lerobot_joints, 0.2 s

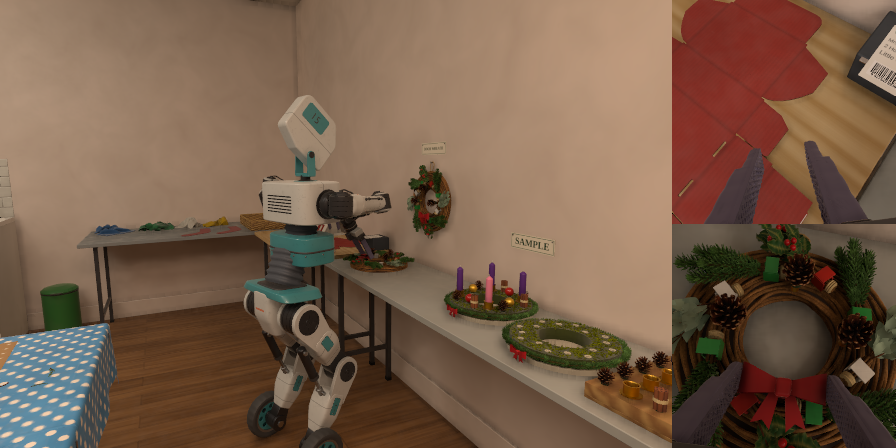R joints 88 -10 -104 75 -118 84 -72, 519 81 66, 48 -15 -86, -30 -95 0, 87. L joints 108 59 -113 90 -107 67 -118, 606 430 166, 45 22 -87, 44 -90 0, 44. Torso joints 294. Base. Camera -1019 -1414 535, 66 74 -14, 75 -67 -2
{"right_j1.pos": 87.9, "right_j2.pos": -10.2, "right_j3.pos": -104.5, "right_j4.pos": 74.9, "right_j5.pos": -117.8, "right_j6.pos": 84.2, "right_j7.pos": -71.9, "right_grip.pos": 68, "left_j1.pos": 108.0, "left_j2.pos": 59.2, "left_j3.pos": -113.0, "left_j4.pos": 90.0, "left_j5.pos": -107.0, "left_j6.pos": 66.6, "left_j7.pos": -118.4, "left_grip.pos": 34, "t1.pos": 293.7, "forward.pos": 0.0, "left.pos": 0.0, "turn_left.pos": 0.0}

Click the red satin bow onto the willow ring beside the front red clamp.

{"right_j1.pos": 87.7, "right_j2.pos": -10.2, "right_j3.pos": -104.6, "right_j4.pos": 74.9, "right_j5.pos": -118.0, "right_j6.pos": 84.0, "right_j7.pos": -71.8, "right_grip.pos": 59, "left_j1.pos": 108.0, "left_j2.pos": 59.2, "left_j3.pos": -113.0, "left_j4.pos": 90.0, "left_j5.pos": -107.0, "left_j6.pos": 66.6, "left_j7.pos": -118.4, "left_grip.pos": 34, "t1.pos": 293.7, "forward.pos": -0.1, "left.pos": 0.0, "turn_left.pos": 0.0}
